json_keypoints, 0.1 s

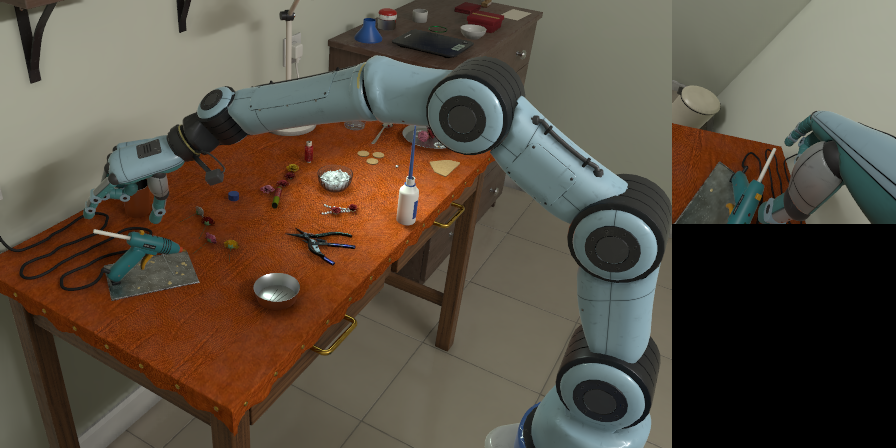R 713 696 145, 21 32 -92, -17 94 29, 64, tips 18 0 148, 18 112 149, 7 52 88, -12 48 78, -26 46 70. Camera -360 583 803, 81 -21 -54, -22 -97 4
{"arm": {"points": [687.4, 657.6, 256.0, 720.3, 656.0, 133.2, 706.1, 735.7, 157.3], "thumb": [18.2, -0.3, 148.3], "index": [18.3, 112.3, 149.1], "middle": [7.3, 51.7, 88.0], "ring": [-11.8, 47.6, 77.7], "little": [-25.5, 46.4, 70.0]}}

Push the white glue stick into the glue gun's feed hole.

{"arm": {"points": [688.2, 658.2, 254.7, 720.5, 656.3, 131.3, 706.0, 737.9, 156.7], "thumb": [18.1, -1.9, 148.0], "index": [18.3, 113.3, 148.9], "middle": [7.3, 51.8, 88.3], "ring": [-11.9, 47.7, 78.6], "little": [-25.5, 46.3, 71.0]}}
